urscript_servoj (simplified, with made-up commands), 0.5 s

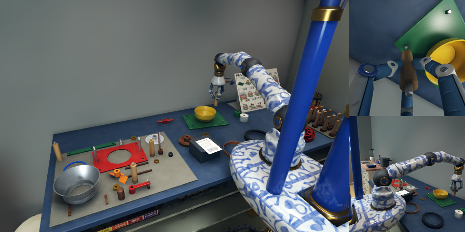R joints 12 64 8 38 -7 78 -107, 694 -105 134, 0 1 -100, -17 99 1, 17, tips 0 -15 145, 15 9 146, -14 8 146. Torso joints 590. Base. Camera -411 661 686, 82 -34 -47, -39 -92 0
servoj([0.2122, 1.1136, 0.1416, 0.6677, -0.1234, 1.3664, -1.8653])
rq_move(225)
set_thumb([0.000, -0.015, 0.145])
set_index([0.015, 0.009, 0.146])
set_middle([-0.014, 0.008, 0.146])
set_torso([0.590])
set_base([0.000, 0.000, 0.0000])

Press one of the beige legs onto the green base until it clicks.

servoj([0.2144, 1.1244, 0.1400, 0.6600, -0.1253, 1.3556, -1.8673])
rq_move(202)
set_thumb([0.000, 0.016, 0.125])
set_index([-0.023, -0.013, 0.111])
set_middle([0.023, -0.013, 0.112])
set_base([0.000, 0.000, -0.0001])
